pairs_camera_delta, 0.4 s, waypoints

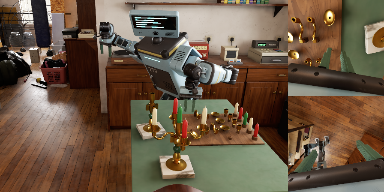R -302 -336 2053, -1 93 38, -63 -30 72, 110. L 238 70 1359, -2 93 38, -98 -9 17, 26. Base. Camera 702, 1 -93 -38

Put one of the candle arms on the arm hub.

R: position x=+0 y=+0 z=+0 | L: position x=+80 y=+51 z=+10 rotation rx=+0.4 ry=-13.5 rz=-5.9 | base forward=+0 left=+0 turn_left=+0.0
